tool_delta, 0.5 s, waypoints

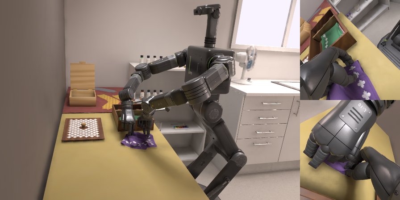R -67 567 1248, 0 100 0, 25 0 -97, 0, tips 13 38 126, 23 49 125, 5 51 126, -10 43 56, -22 42 51. L 25 564 1262, 1 100 -6, 19 -6 -98, 32, tips 15 -23 125, 24 -70 125, 6 -70 125, -10 -40 66, -21 -39 59. Base. Camera 587, 2 28 96, 100 -7 0

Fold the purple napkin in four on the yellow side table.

R500500500t504523491i497489496m500492496r500500500l501499501 L500502509499500500495t500496500i500503500m500503500r500500500l500500500 B500500500
